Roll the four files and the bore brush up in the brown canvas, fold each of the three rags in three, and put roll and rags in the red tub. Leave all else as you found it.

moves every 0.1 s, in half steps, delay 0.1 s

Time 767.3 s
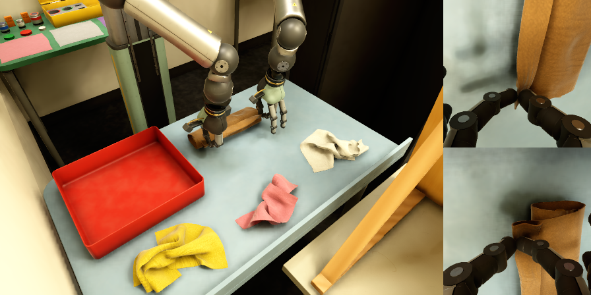C544 R490661426486597519442477578000t500491645i523578645m500506647r477578645e442547431 L534661460487597518439478576000t500510645i523422645m500493647r477422645e542550508

R498504499t500503498i500515491m500496496r500517491 L503504495t500497498i500483491m500505496r500486492
R499506497498500499500t500501500i500518489m500501499r500520488 L506506494498500499500t500499499i500480488m500500499r500481489
R501510498497500498500t500496500i500518488m500505499r500516489 L504508493495500497500t500504500i500484489m500495500r500485491
R501512496495500497500t500491500i500512491m500509500r500511492 L506508492492500494500t500508500i500489491m500492500r500489492
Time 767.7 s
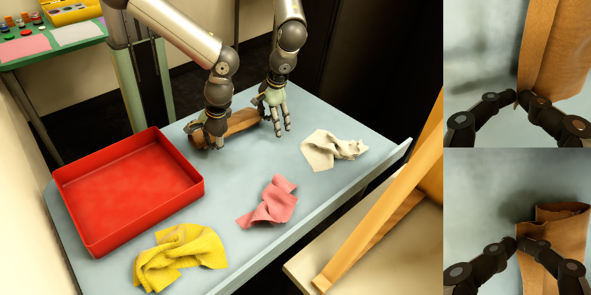C544 R491663425487597518442477578000t500491645i523593636m500507646r477595636e443548433 L536662458487598517439479576001t500510645i523406636m500491647r477406636e540551507

R502514494495500497500t500492500 L507510490490500493500t500509500i500494495m500492499r500493494
R503514492495500497500t500495500i500502498m500505500 L508512488491500492500t500505500m500496500
R506512492495500497500i500503497 L508514488489500491500t500501500
R509508487493500496500 L509512487487500491500e505500503
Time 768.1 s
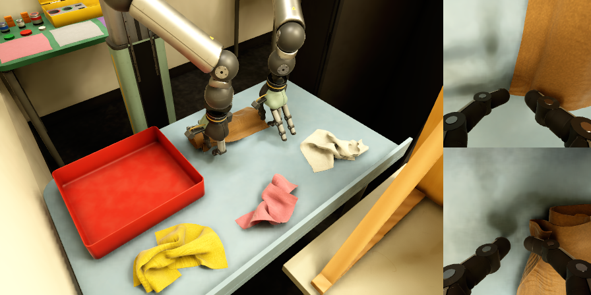C544 R492667423489598515441481579013t500484645i523600632m500515646r477602630e444551435 L538665455493599510438488577015t500517645i523398629m500484646r477399631e541552509

R510502485490500493500 L513510484487500491500e505498503
R509494482488500492500 L513504480486500488500
R509478482488500490500 L513496480488500490500
R511466483486500488500 L512486482488500492500
